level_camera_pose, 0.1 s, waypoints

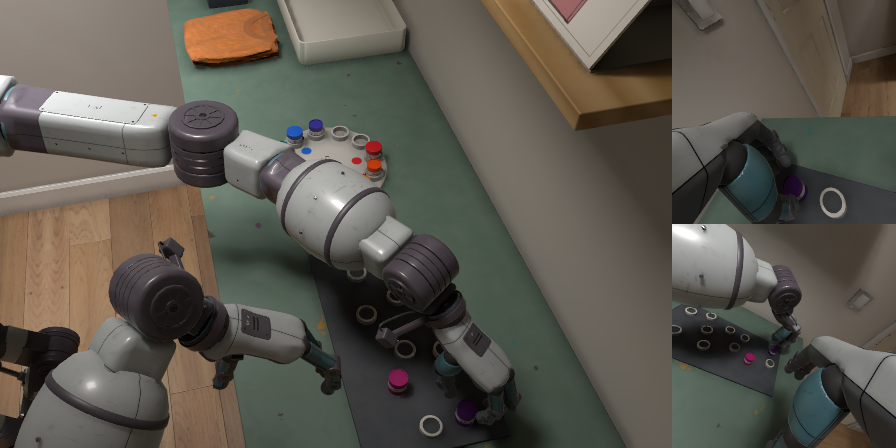R -80 861 495, 0 100 0, 100 0 6, 119, tips 21 -14 152, 30 130 154, 6 130 155. L 211 1015 545, 1 100 1, -85 0 52, 40, tips 21 -28 153, 34 -88 154, 9 -89 155. Base. Camera 1088, 0 74 67, 100 0 0
R480715374500600500600500506119t500500500i500500500m500500500 L553754386501600501415500552040t500500500i500500500m500500500 B500500500

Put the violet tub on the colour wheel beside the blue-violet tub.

L553756386501600501415500552041
